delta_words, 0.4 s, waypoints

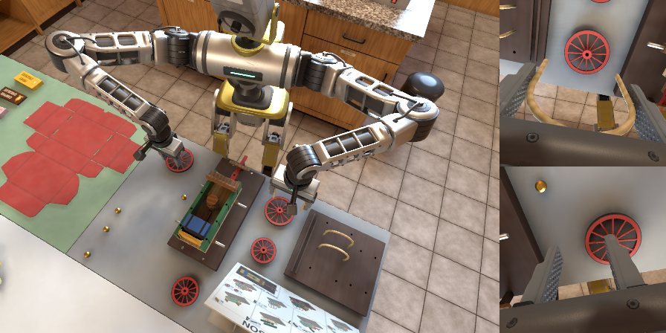R -247 820 467, 0 100 0, -89 0 45, 46. L 130 732 296, 0 100 0, -89 0 45, 95. Base. Camera 953, 2 88 48, 100 -2 0

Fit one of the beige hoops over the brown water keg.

R right 0 L left 161 up 25 away 21 tipaway 0 close 10 B500500500
